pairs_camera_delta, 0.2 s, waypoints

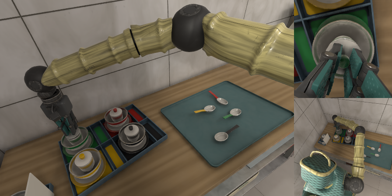R -315 124 630, 11 80 59, -99 15 -3, 15. Base. Camera 559, -11 -80 -59

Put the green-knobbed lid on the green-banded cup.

position x=+0 y=+3 z=+3 rotation rx=+0.1 ry=-0.1 rz=+0.1 grip=-15 | base forward=+0 left=+0 turn_left=+0.0
